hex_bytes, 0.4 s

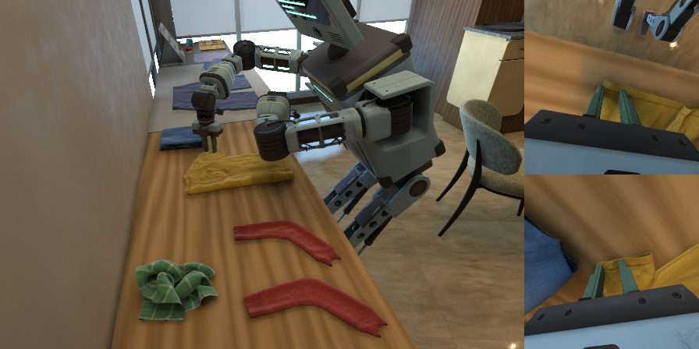R -236 631 1169, 0 100 0, 94 0 -33, 27. L 38 631 1137, 0 100 0, 22 0 -97, 27. Base. Camera 1445, -2 55 84, 100 4 0

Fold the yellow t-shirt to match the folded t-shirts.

8077A88008008017F3E2980484F80180D806803E14800800800
